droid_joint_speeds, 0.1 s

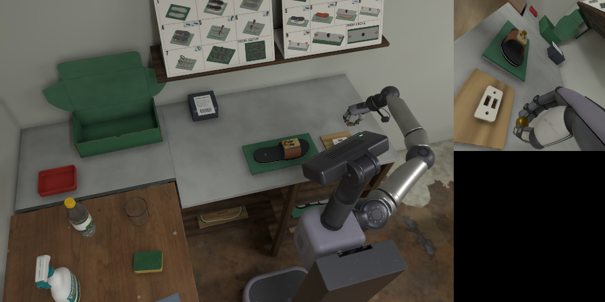R joints 120 66 59 66 -43 -78 -69, 518 -355 95, -1 0 -100, 45 89 0, 11, tips 13 27 104, 20 49 105, 5 51 105, -8 36 47. Torso joints 725. Base. Camera -339 448 1274, 57 -17 -80, -26 -97 2

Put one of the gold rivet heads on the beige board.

[0.27, 0.43, -0.38, 0.87, -0.86, 0.99, 1.57, 1.00, 0.001, 0.011, 0.000, 0.000, -0.009, 0.000, -0.010, -0.010, 0.000, 0.000, 0.000, 0.000, 0.000, 0.000, 0.000, 0.00]
